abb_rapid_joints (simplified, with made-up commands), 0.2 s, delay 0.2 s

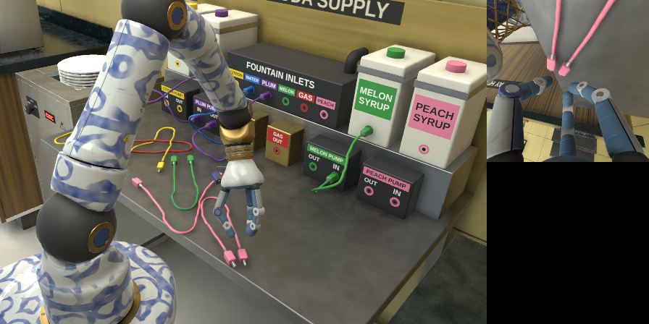R joints -8 27 0 116 -26 61 63, 399 -51 66, -27 -43 -86, 81 -59 4, 21, tips 0 -35 146, 8 5 147, -8 5 147. Torso joints 475. Base. Camera -177 -522 648, 66 57 -49, 67 -74 4
MoveAbsJ [-8.5,27.3,-0.5,115.5,-26.4,60.9,62.7], v10, fine, tool0;
g_MoveTo 20.6;
Set_thumb [0.0,-35.3,146.4];
Set_index [8.2,5.3,147.0];
Set_middle [-8.5,5.0,146.7];
Set_torso [475.0];
Set_base [0.0,0.0,0.0];

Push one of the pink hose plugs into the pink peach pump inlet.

MoveAbsJ [-8.2,27.6,-0.6,116.0,-26.6,59.8,62.5], v10, fine, tool0;
g_MoveTo 21.3;
Set_thumb [0.0,-35.5,145.8];
Set_index [8.7,5.7,147.0];
Set_middle [-9.2,5.8,147.5];
